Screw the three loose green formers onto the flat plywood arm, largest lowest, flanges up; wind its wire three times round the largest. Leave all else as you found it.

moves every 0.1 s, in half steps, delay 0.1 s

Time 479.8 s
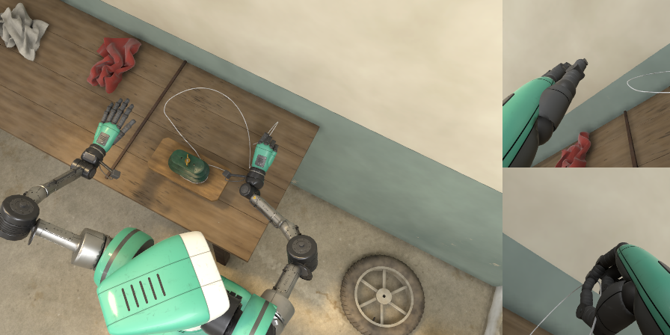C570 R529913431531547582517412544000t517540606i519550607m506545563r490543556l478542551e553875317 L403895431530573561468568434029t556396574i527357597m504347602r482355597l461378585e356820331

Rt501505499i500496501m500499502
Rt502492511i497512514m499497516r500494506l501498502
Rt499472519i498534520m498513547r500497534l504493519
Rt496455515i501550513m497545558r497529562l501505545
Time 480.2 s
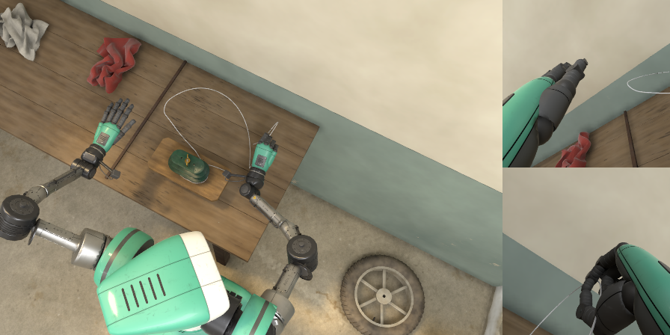C570 R529913431531547582517412544000t518536613i517556618m506541573r490539560l479540553e553875317 L403895431530573561468568434029t556396574i527357597m504347602r482355597l461378585e356820331

Rt497458505i503540502m498557543r495559558l495541554
Rt499477499i504519498r496566529l490565533
Rt500489498i503510497m501524501r500541504l493556506
Ri502504499m501515499l498524495
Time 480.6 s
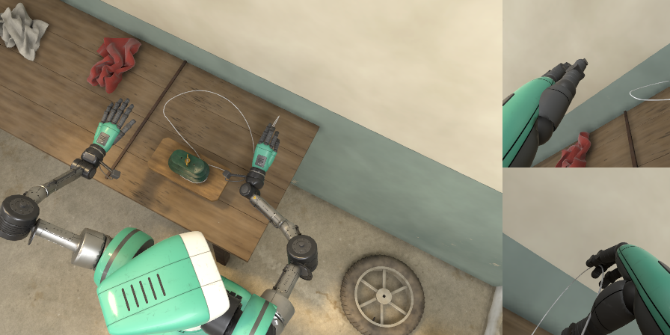C570 R529913431531547582517412544093t515491624i520603625m504596626r486597624l473587609e553875317 L403895431530573561468568434029t556396574i527357597m504347602r482355597l461378585e356820331

Ri500503499m500509499r501505499l500510495
Rm500503500r501502499l500506497
R499496487
R498494464
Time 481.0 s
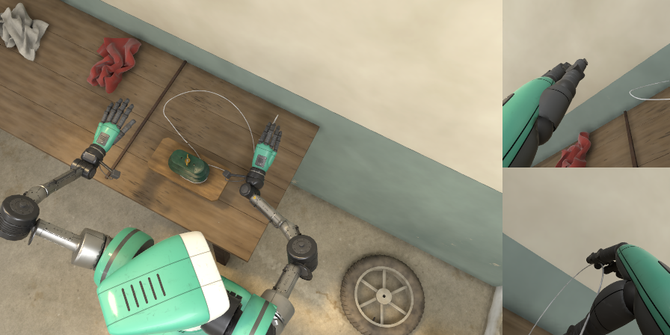C570 R529913431531547582517412544096t515488623i521606624m504607625r487606622l472603603e554875316 L403895431530573561468568434029t556396574i527357597m504347602r482355597l461378585e356820331

R498490438
R497484415e555486463
R504472404e562476456
R516456403i500499500e567468446
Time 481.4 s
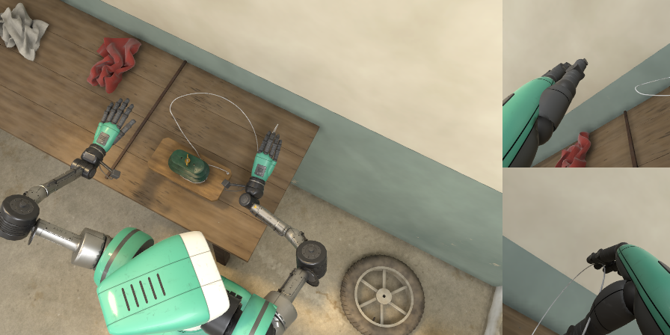C570 R528910416531547583517412544096t515488623i521606624m504606625r488607621l472605602e565872309 L403895431530573561468568434029t556396574i527357597m504347602r482355597l461378585e356820331

R529442411e566464439
R536432420e562458435
R537434430i500501500e554458434
R534440441e544464438
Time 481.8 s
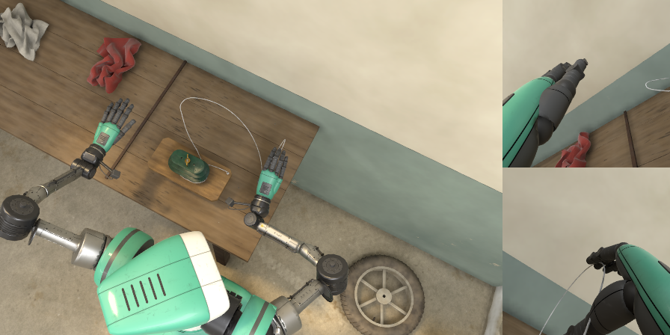C570 R534898398531547583517412544096t515488623i521605624m504606625r488607621l472605602e578864295 L403895431530573561468568435029t556396574i527357597m504347602r482355597l461378585e356820331

R526450454e532472448
R519464464e523480459
R513476478e514486474
hold
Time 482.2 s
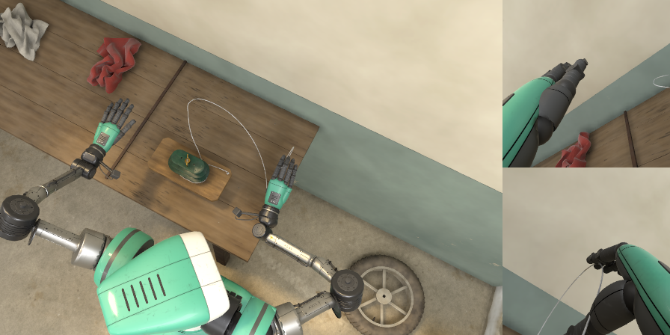C570 R539888389531547583516412544096t515488623i521606624m504606625r488607621l472605602e583859286 L403895431530573561468568435029t556396574i527357597m504347602r482355597l461378585e356820331

R502498499
hold
hold
hold
